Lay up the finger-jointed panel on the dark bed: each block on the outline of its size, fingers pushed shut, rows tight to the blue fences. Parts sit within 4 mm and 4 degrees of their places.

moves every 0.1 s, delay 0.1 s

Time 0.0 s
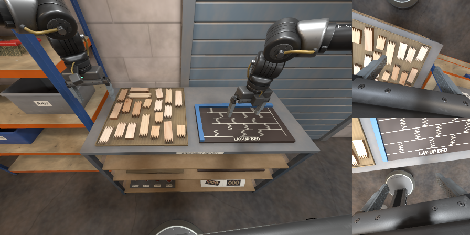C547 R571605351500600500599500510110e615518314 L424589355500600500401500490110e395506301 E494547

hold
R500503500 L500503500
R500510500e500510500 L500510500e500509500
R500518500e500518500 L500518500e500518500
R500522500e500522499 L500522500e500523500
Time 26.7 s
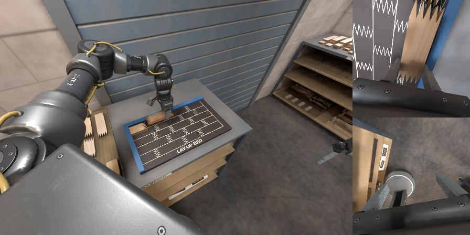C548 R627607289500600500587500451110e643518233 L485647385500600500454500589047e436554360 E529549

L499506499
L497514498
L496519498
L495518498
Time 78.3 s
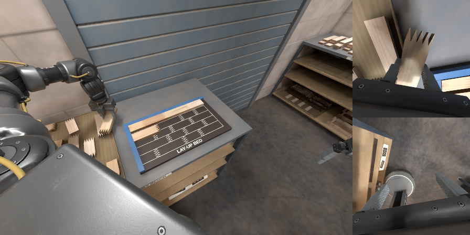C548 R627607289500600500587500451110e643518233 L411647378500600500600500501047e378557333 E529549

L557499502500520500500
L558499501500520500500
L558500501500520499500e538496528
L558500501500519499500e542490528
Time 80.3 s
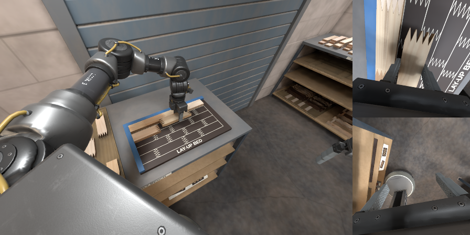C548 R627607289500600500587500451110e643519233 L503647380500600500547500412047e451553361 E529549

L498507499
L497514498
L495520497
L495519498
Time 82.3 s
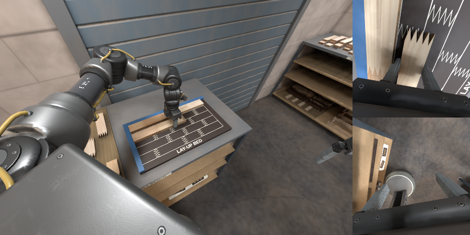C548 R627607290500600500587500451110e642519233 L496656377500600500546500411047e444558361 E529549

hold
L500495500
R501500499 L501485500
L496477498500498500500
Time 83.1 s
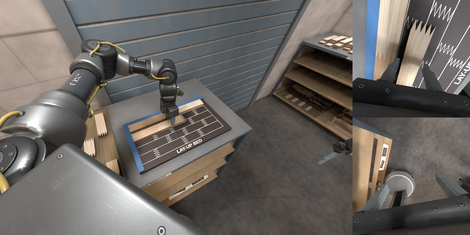C548 R627607289500600500587500451110e642519233 L490646374500600500554500416054e436553361 E529549

L453500483499480500500e454498490
L453500482500480500500
L453499481500480500500
L452499481500479500500
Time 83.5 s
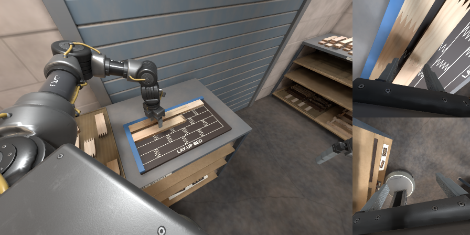C548 R627607289500600500587500451110e643519233 L474646368500600500572500431058e417553356 E529549

L451499482499479500500
L452500483499480501500
L452500482499480501500
L453499482500480500500
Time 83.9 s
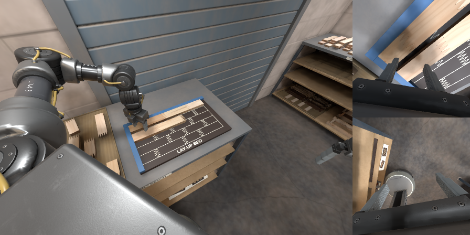C548 R627607289500600500587500451110e643519233 L452646360500600500591500458058e397554348 E529549

L453499482500480500500
L453499482500480500500
L452500482500480500500
L452499482500480500500
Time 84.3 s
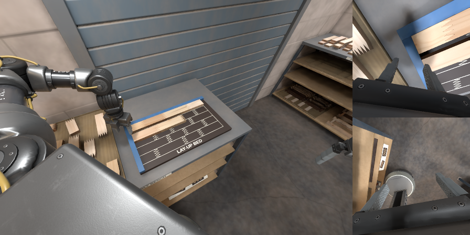C548 R627607289500600500587500451110e643519233 L432646353500600500599500486058e379554334 E529549

L452499482500480501500
L453499482499480501500
L452500482499480500500e473503453
L454500483500481500500e476505453
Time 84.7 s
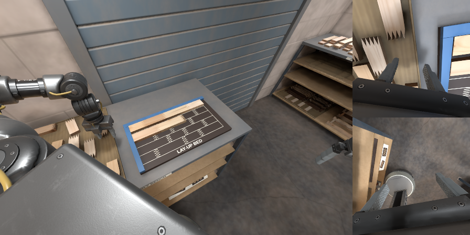C548 R627607289500600500587500451110e643519233 L413645346500600500599500514058e365554317 E529549

L458500484500482500500e480502458
L465499487500485500500e486495467
L473499490500488501500e491492478
L484499495500493501500e495492488
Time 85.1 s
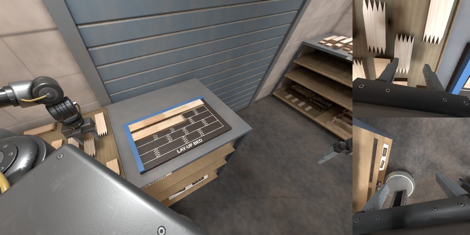C548 R627606289500600500587500451110e643518233 L396644340501600500592499539058e357554300 E529549

L493500498e498495496
hold
hold
hold
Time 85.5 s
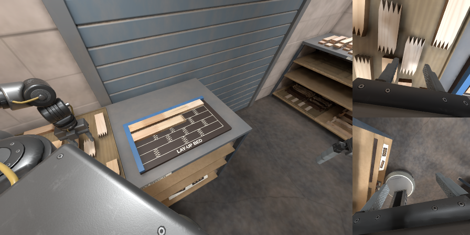C548 R627607289500600500587500451110e643519233 L391644338500600500590500544058e355552296 E529549

L500510500
L500520500
L501528500
L501528500
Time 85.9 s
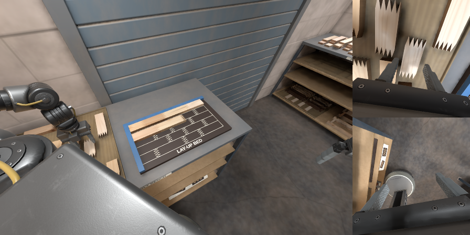C548 R627607289500600500587500451110e643518233 L391650338500600499590500544058e356552298 E529549

L500524500
L500517500
L500509500
hold
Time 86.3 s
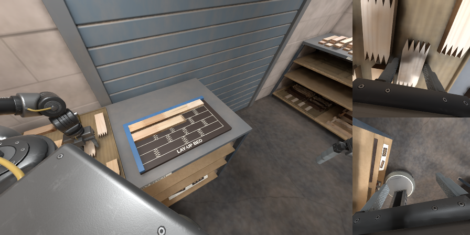C548 R627607289500600500587500451110e643518233 L391658338500600499590500544058e358553302 E529549

hold
L500499500501500500475
hold
hold
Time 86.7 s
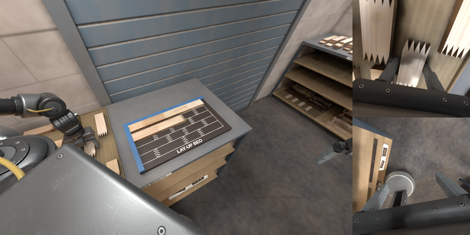C548 R627607289500600500587500451110e643518233 L391659338500600500590500544051e358553303 E529549

hold
L500498500
L500490500
L500479500
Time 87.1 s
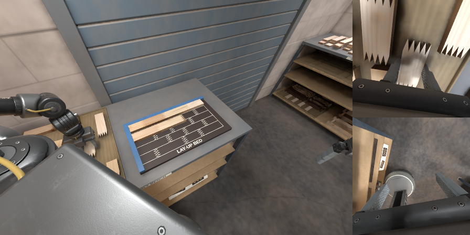C548 R627607289500600500587500451110e643518233 L391658338500600500590500544047e358553302 E529549

L500471499
L500469499e495499487
L500479499e497501491
L500492500
